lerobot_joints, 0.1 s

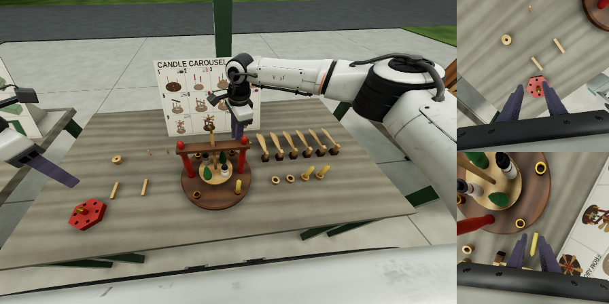R joints 91 15 -99 67 -85 82 -52, 553 -79 68, 0 0 -100, 97 23 0, 28. L joints 118 80 -113 113 -84 93 3, 381 400 148, 0 0 -100, -49 -87 0, 46. Torso joints 299. Base. Head -6 52. Camera 145 -8 502, 62 -6 -78, -10 -100 0
{"right_j1.pos": 91.1, "right_j2.pos": 14.7, "right_j3.pos": -99.3, "right_j4.pos": 67.1, "right_j5.pos": -85.4, "right_j6.pos": 82.2, "right_j7.pos": -51.5, "right_grip.pos": 22, "left_j1.pos": 118.1, "left_j2.pos": 80.0, "left_j3.pos": -112.8, "left_j4.pos": 113.0, "left_j5.pos": -83.6, "left_j6.pos": 92.8, "left_j7.pos": 2.7, "left_grip.pos": 36, "t1.pos": 299.0, "forward.pos": 0.0, "left.pos": 0.0, "turn_left.pos": 0.0, "pan.pos": -5.6, "tilt.pos": 51.6}

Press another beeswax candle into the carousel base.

{"right_j1.pos": 88.6, "right_j2.pos": 14.0, "right_j3.pos": -100.2, "right_j4.pos": 63.9, "right_j5.pos": -86.9, "right_j6.pos": 79.8, "right_j7.pos": -53.2, "right_grip.pos": 22, "left_j1.pos": 118.1, "left_j2.pos": 80.0, "left_j3.pos": -112.8, "left_j4.pos": 113.0, "left_j5.pos": -83.6, "left_j6.pos": 92.8, "left_j7.pos": 2.7, "left_grip.pos": 36, "t1.pos": 299.1, "forward.pos": 0.0, "left.pos": 0.0, "turn_left.pos": 0.0, "pan.pos": -5.6, "tilt.pos": 51.5}
